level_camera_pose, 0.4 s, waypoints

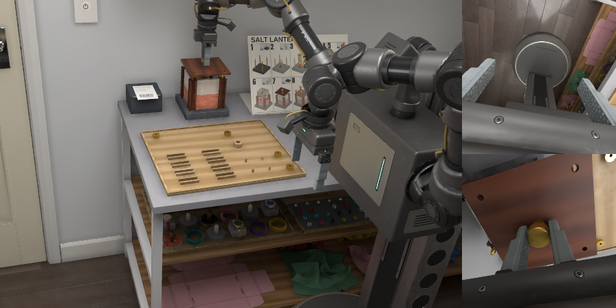R -32 762 1883, 0 100 0, 26 0 -97, 27. L 226 675 1061, 0 100 0, -33 0 94, 110. Base. Camera 982, 4 52 85, 100 -8 0
R492691721500600500526500403027 L556669515500600500467500594110 B500500500

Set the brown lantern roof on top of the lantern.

R491692729500600500526500403017
